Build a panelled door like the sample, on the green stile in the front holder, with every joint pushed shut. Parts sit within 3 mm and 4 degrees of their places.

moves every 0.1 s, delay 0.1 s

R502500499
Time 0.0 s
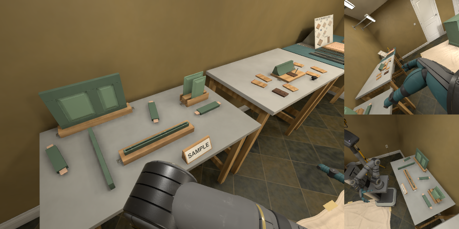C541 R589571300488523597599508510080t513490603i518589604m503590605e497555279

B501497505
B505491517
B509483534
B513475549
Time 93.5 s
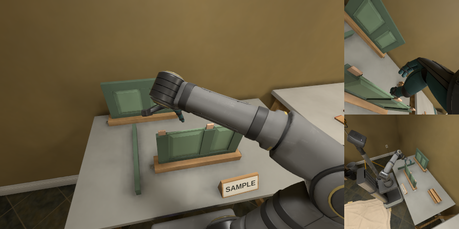C541 R507583358524597508510489599040t512513605i518565605m503566605e560549282

R483487501505517515500
R481490501505517515500
R481494501505516515500
R479498501505516515500
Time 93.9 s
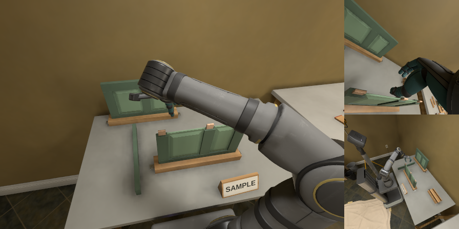C541 R499578359508599511533488594040t512513605i518565605m503566605e554547283

R479501502505516515500
R478505501505517514500
R477508501505517514500e473494499
R476513501505517515500
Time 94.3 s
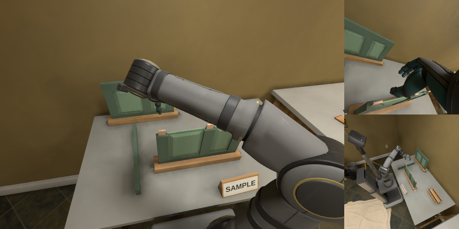C541 R491579360493598517553490584040t512513605i518565605m503566605e546545283

R476517501505516515500
R476521501505517515500
R477524500505517514500
R477527500505517514500
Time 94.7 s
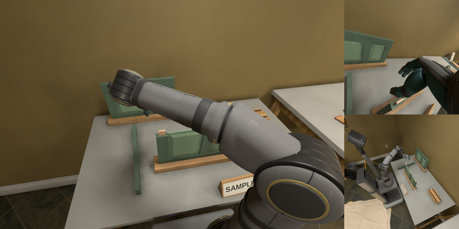C541 R481585361480595525571496571040t512513605i518565605m503566605e537544281

R478531500505517514500
R478534500505517515500
R479536500506517515500
R480539500506517515500e456509488
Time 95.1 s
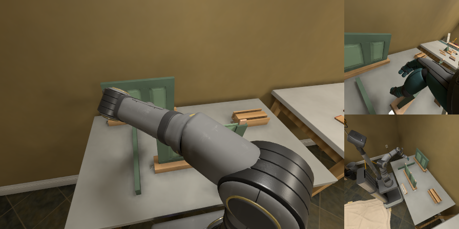C541 R472596362470588536584506554040t512513605i518565605m503566605e523544276

R482541500505517514500
R483543499505517514500
R484544499505517514500e457516495
R485547499505517514500
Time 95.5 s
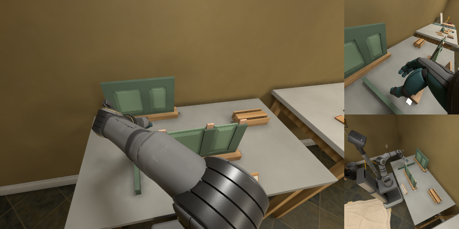C541 R465610363465580549592518536040t512513605i518565605m503566605e509548273

R486550499505516513500
R487553499504512510500
R490553499502507506500
R494545499501503503500
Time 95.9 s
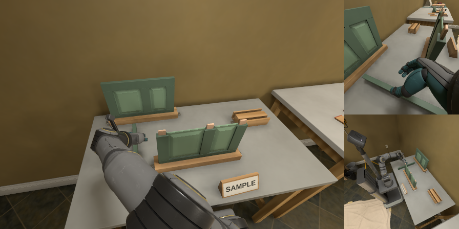C541 R459628364464571560593529521040t512513605i518565605m503566605e495556272

R498534499
R500519499500500501500
hold
hold
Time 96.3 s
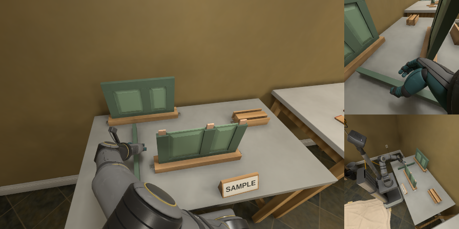C541 R458640364464571561593531519040t512513605i518565605m503566605e490560273

hold
R501499499
hold
hold
R500498499
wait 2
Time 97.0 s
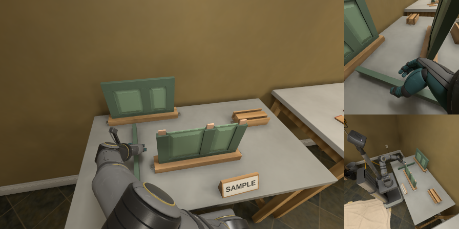C541 R457640364464571561593531519040t512513605i518565605m503566605e490560273

hold
R503509499t500501500i500499500m500499500
R504518500t500504500i500497500m500497500
R504525500i500498500m500499500
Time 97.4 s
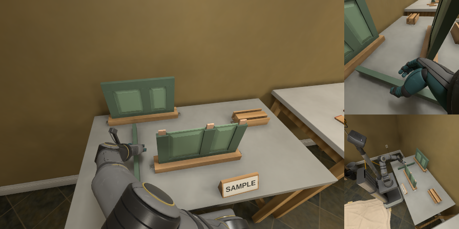C541 R458642364464571561593531519038t513514605i518564605m503565605e489561273

R503526499t501508499i500496500m500498500e487513506
R502523499t500502500i500499500e490511508
R502518499t500506499i500495499m500497500e493508508
Rt500498500i501500500m500499500
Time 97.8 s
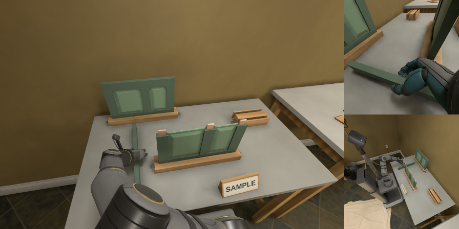C541 R458651364464571561593531519028t513520604i518560605m504562605e486565275

R501504498i500501500m500499500
hold
R501500499t500502500i500497500m500497500
Rt500504500i500495500m500495500
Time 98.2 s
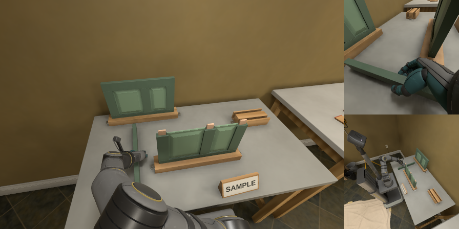C541 R458652364464571561593531519029t513519604i518560605m504560605e486565275

Rt500504500
Rt500504500i500495500m500495500
Rt500504500i500495500m500499500
Ri500495500m500501500
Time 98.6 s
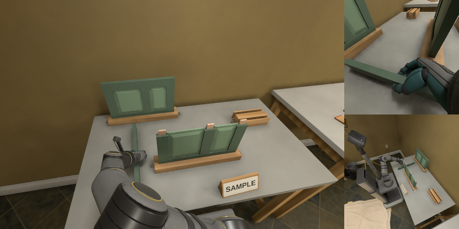C541 R458652364464571561593531519020t513523604i518555605m504557605e486565275

Rt500499500i500495500m500501500
Rt500501500i500499500m500499500
Rt500507498i500496498m500496499
Rt501513496i500494497m500495498
R501498499t501514496i499492497
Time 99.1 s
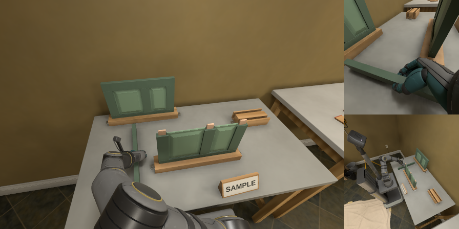C541 R458652364464571561593531519018t513524604i518552605m504556605e486565275

R501493499m500496499
R501487499t501511497
R502479499i500491497
R502474499
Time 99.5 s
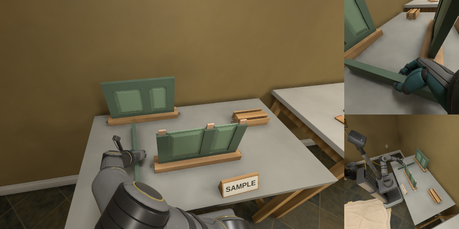C541 R458649364464571561593531519016t513526604i517553605m503555605e487563275

R501473499
R501477499
R501485500
hold
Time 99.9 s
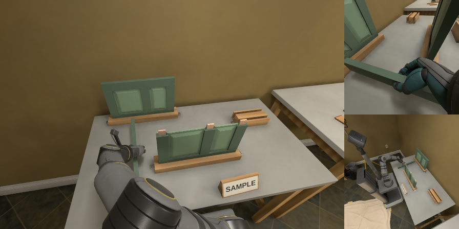C541 R458641364464571561593531519016t513526604i518552605m503555605e492559274

R501497499
hold
hold
R502487499
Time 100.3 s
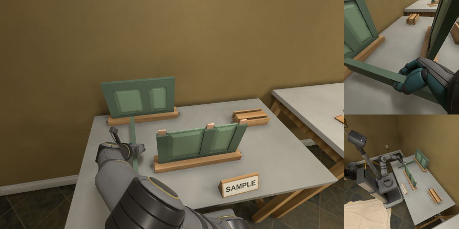C541 R458640364464571561593531519016t513526604i518552605m503555605e492559274

R503474499
R505457498
R507446497
R511439497501501504500
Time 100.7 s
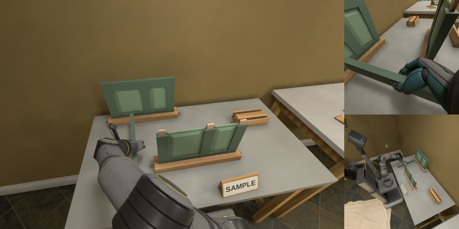C541 R459627364464571561593531519016t513526604i518552605m503555605e499554274

R514437496502503508500
R516440495503505514500
R518444495503506518500
R520449495502507521500
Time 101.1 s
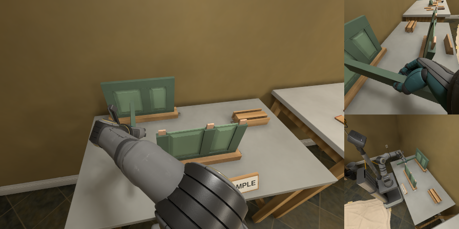C541 R463608363458565564590541517016t513526604i518552605m503555605e517546274

R522452495502506521500e566492522
R524454494501506522500e566500523
R525455493502505522500
R526457493501505523500
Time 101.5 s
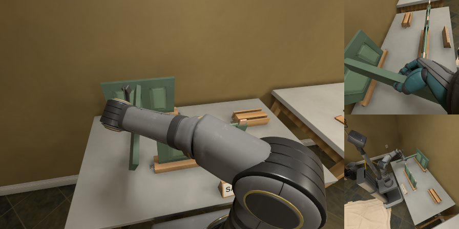C541 R470591361448551568577563512016t513526604i518552605m503555605e543545282

R526460493501504523500
R527463493500503523500e550520513
R528466493500502522500
R528470493499501522500
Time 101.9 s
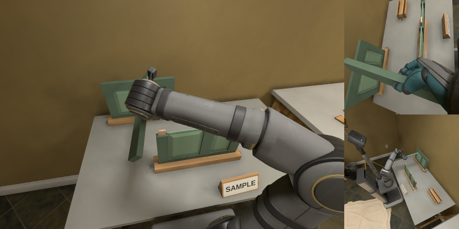C541 R478576359439535571557582509016t513526604i518552605m503555605e563552287

R528473494499501522500
R528476493499500523500
R528478493499499523500
R528481493498498523500
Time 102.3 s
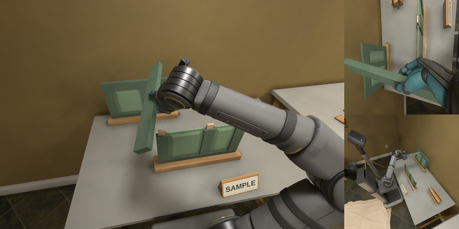C541 R487566357432517571533594508015t513526604i518552605m503555605e578562286

R528485494498498523500
R527488494498497523500e528533495
R526491494498496522500e525532491
R525493494498495522500e522534492
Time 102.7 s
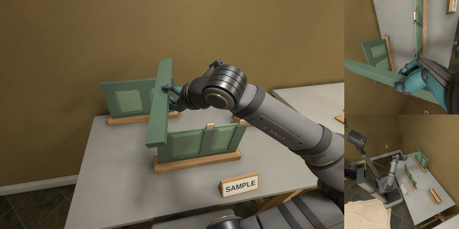C541 R497560355428499569504600506015t513526604i518552605m503555605e589575284

R525496495498495522500e520538495
R524498495497494522500
R522500495497493521500
R520502496497492521500
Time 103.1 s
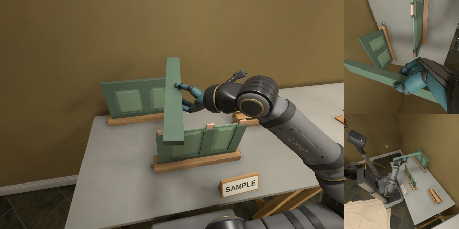C541 R505559353426481565477597503015t513526604i518552605m503555605e596590282

R518504496498491521500t502510497m500495498
R517505497498491521500
R515505497498490520500
R512505498497490519500
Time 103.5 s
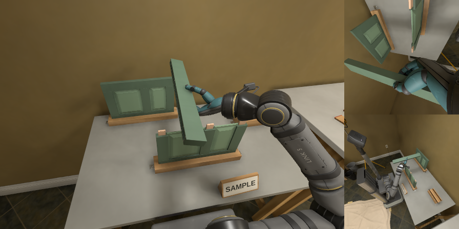C541 R511559352427464558453588496015t514526604i518552605m503555605e598608284

R510505498498489518500
R507504498498491515500e495529507
R505503499499493511500e497520503
R503502499
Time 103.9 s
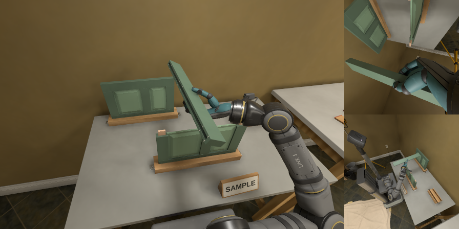C541 R514561351429450550437577487015t514526604i518552605m503554605e597621286

hold
hold
hold
hold
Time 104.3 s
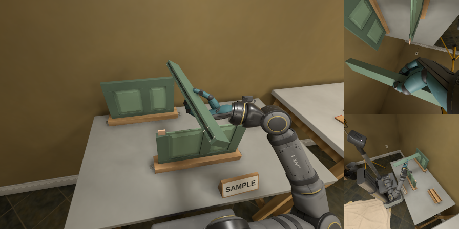C541 R514561351430448549435575486015t514526604i518552605m503554605e597622286

hold
R502500499
hold
hold
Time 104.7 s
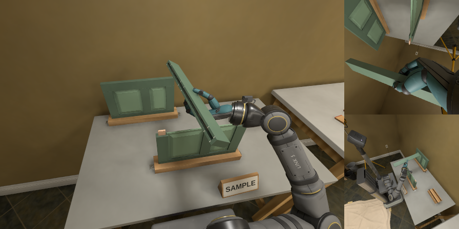C541 R514561351430448549435575486015t514526604i518552605m503554605e597622286

Rt499510497m500497499 B499504500
B495514500
B491528500
B486541499
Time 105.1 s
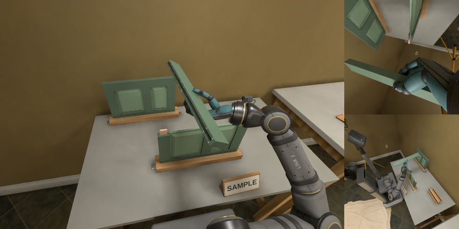C541 R514561351430448549435575486015t513526604i518552605m503555605e596622286

B483551499
B482556499
B482555500
R503500500 B483550500
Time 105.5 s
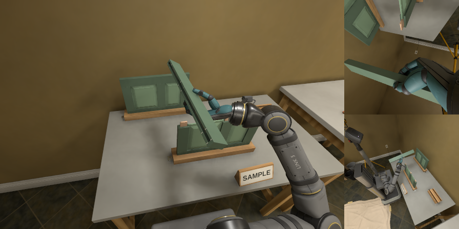C541 R514561351430448549435575486015t513526604i518552605m503555605e597622286

B486541499
B491528499
B496513500
hold
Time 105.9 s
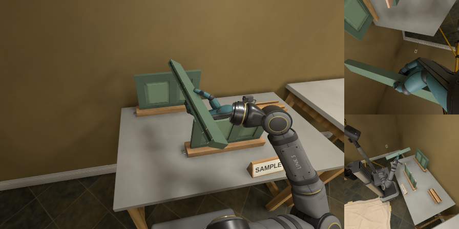C541 R515561351430448549435575486015t513526604i518552605m503555605e598622287

hold
hold
hold
hold
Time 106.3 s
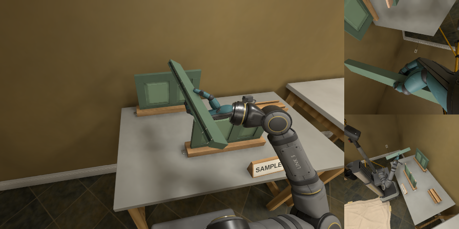C541 R514561351430448549435575486015t513526604i518552605m503555605e597622286

hold
R502500499499503498500
R504500499497507496500
R506500500496512493500
R507501501494516491500
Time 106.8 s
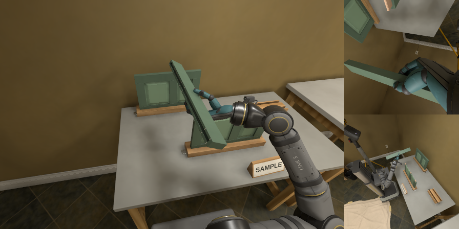C541 R515561351431452555437577488015t513526604i518552605m503555605e598618283

R508501501493517489500
R509502502493518489500
R511502503493518488500
R513503504492517488500
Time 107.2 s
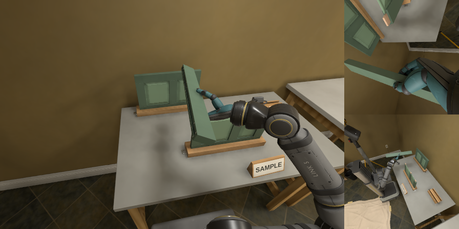C541 R518563353440467572447584494015t513526604i518552605m503555605e599605273

R514503505492517487500
R515503506491516487500
R516504506491516486500
R517504507491516486500
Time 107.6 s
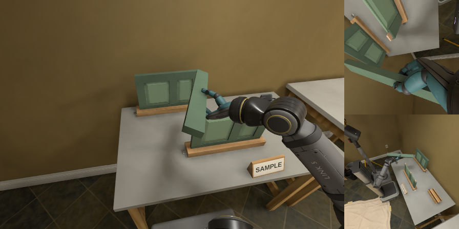C541 R523564356452484586460591494015t513526604i518552605m503555605e597591266

R518505508491515486500
R518505508490515486500
R519506509489514485500
R520506509489514485500e479462499
